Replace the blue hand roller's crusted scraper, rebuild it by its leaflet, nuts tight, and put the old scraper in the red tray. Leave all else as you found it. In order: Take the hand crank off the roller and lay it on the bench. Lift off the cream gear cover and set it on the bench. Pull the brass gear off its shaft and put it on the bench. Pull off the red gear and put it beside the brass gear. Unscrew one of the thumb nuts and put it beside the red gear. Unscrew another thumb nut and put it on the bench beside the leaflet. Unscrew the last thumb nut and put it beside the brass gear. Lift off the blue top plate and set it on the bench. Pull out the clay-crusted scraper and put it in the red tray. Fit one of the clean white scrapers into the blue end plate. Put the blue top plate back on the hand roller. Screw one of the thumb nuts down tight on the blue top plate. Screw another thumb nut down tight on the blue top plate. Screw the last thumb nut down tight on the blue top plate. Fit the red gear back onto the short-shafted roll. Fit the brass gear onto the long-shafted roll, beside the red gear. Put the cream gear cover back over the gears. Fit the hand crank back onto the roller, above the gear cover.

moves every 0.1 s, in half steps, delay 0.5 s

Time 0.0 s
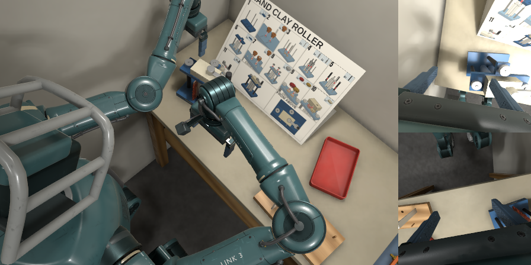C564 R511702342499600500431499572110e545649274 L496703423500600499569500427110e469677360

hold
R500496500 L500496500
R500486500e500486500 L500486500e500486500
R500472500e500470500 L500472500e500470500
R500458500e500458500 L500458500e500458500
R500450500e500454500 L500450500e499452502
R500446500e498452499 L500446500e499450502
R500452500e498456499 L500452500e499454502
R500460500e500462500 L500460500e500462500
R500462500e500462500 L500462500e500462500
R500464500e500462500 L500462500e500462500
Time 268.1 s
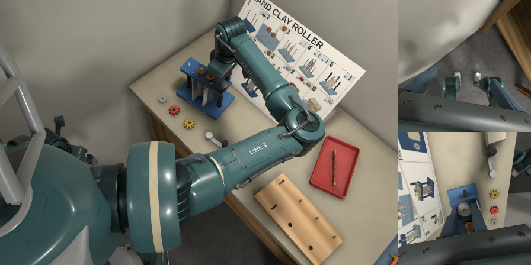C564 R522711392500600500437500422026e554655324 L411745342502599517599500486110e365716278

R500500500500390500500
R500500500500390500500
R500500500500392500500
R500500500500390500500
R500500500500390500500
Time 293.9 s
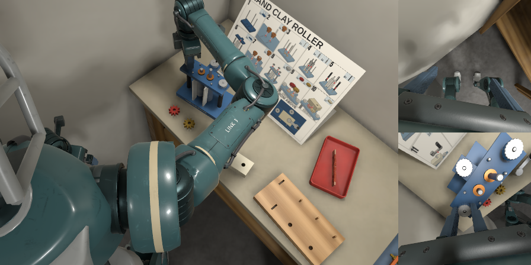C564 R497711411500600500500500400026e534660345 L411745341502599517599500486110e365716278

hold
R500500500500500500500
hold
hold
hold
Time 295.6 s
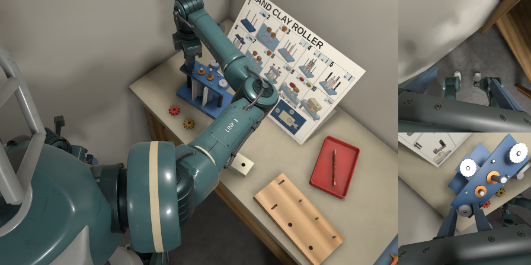C564 R497710411500600500546500411034e534659346 L411745342502599517599500486110e365716278

R500500500500390500500
R500500500500390500500
R500500500500390500500
R500500500500390500500
R501500498498390499500
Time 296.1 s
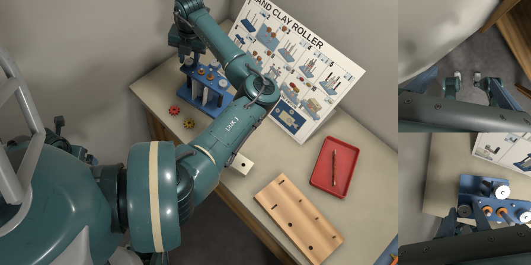C564 R496711411500600500600500490034e534657346 L411745342502599517599500486110e365716278

R500500500500390500500
R500500500500390500500
R500500500500388500500
R500500500500390500500
R500500500500390500500
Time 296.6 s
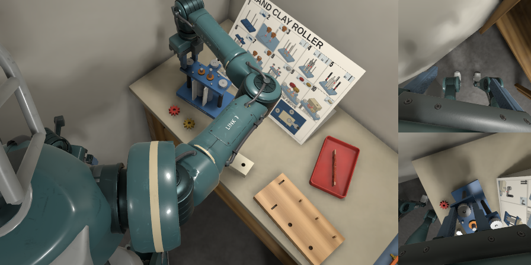C564 R497711411500600500562500578034e535655346 L411745342502599517599500486110e365716278

R500500500498390499500
R500500500498390499500
R500500500500390500500
R500500500500390500500
R500500500500390500500
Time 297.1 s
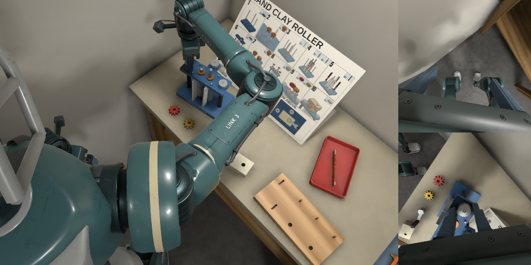C564 R497711411500600500468500595034e535654346 L411745342502599517599500486110e365716278

R498500499500394500500
R500500500500418500500
R500500500500450500489
R500500500500490500500
R500500500500526500500
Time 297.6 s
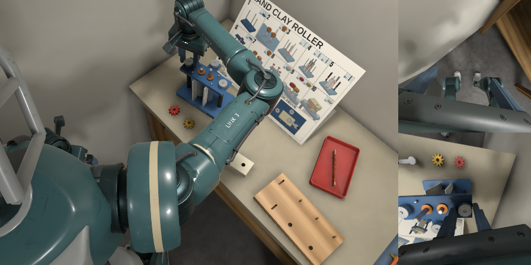C564 R497711411500600500403500525034e535652346 L411745342502599517599500486110e365716278

R500500500500568500500
R500500500500598500500
R500500500500612500500
R500500500500614500500
R500500500500614500500
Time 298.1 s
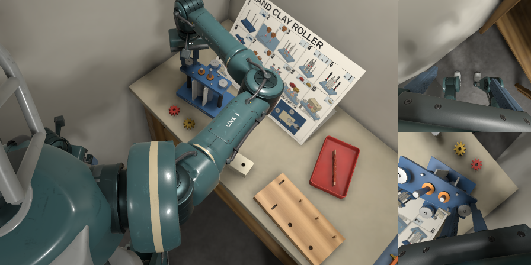C564 R496711411500600500400500493026e535652346 L411745342502599517599500486110e365716278

R500500500500614500500
R500500500500616500500
R500500500500616500500
R499500502500614500500
R499500502502614501500e499500502
